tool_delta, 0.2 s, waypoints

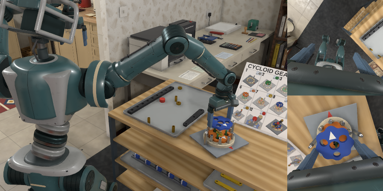R 323 677 1023, 0 100 0, -87 0 -50, 101. L -343 408 1309, 0 100 0, 98 0 -19, 110. Base. Camera 780, -1 47 88, 100 1 0

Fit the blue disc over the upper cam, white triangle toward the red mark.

R499500521500500500490 L500500500 B500500500
